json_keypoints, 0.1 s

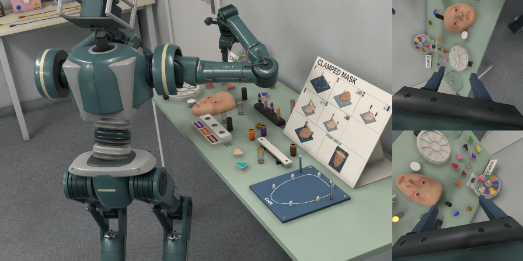R 392 -373 225, 50 11 -86, 86 -18 47, 96. L 354 -42 211, 40 -52 -76, -38 66 -65, 60. Base. Camera -1713 -684 1024, 86 20 -47, 17 -98 -11
{"right": {"points": [332.6, -386.1, 328.0, 342.0, -362.2, 197.2, 442.0, -383.2, 252.1]}, "left": {"points": [306.3, 20.6, 302.1, 339.1, -15.3, 185.4, 369.1, -67.9, 237.2]}, "base": [0.0, 0.0, 0.000]}

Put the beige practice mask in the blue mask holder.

{"right": {"points": [354.9, -387.1, 292.4, 340.4, -384.3, 159.9, 448.7, -370.5, 199.2]}, "left": {"points": [295.9, -27.2, 287.3, 330.0, -46.2, 167.0, 341.4, -114.0, 207.4]}, "base": [-0.1, 0.1, 0.000]}
